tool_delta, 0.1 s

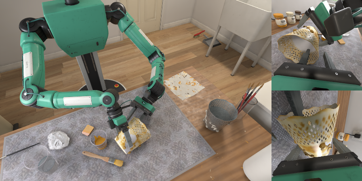R -67 680 304, 29 75 -59, 45 -65 -61, 110. L -34 679 399, -60 44 -67, -74 2 67, 48. Camera 742, -2 74 67, 100 3 0

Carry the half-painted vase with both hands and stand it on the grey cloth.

R500500500500499501460 L500500500500500500460
